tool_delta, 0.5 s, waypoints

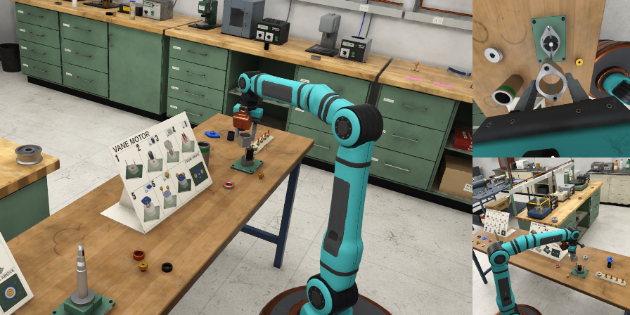R 118 760 1757, 0 100 -1, 96 0 -30, 55. Camera 924, 5 44 90, 99 -11 0

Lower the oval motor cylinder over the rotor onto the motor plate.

R561510512500500517490
